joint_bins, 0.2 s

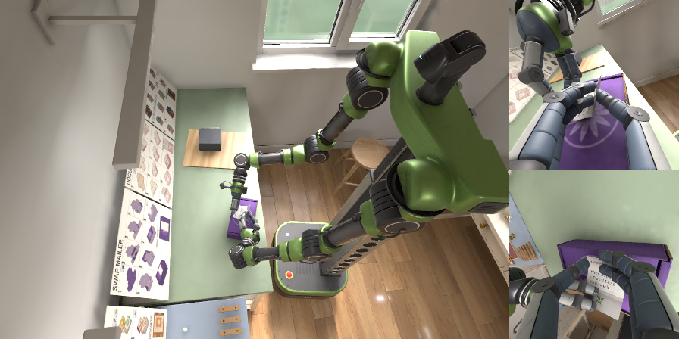R joints -3 7 71 74 -76 79, 517 -26 87, 10 52 -85, -10 -84 -53, 13, tips 0 -16 145, 12 15 146, -12 14 146. L joints 0 13 46 54 -100 -56, 452 -4 89, 15 -98 -16, -89 -6 -46, 0, tips 0 7 144, 12 -5 146, -12 -5 146. Torso joints 777. Base. Camera 488 546 1387, -4 -53 -85, -100 -2 6

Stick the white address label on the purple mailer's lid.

127 129 123 129 130 125 26 128 128 128 128 128 128 128 128 128 128 128 127 128 128 128 1 128 128 128 128 128 128 128 128 128 128 128 128 128
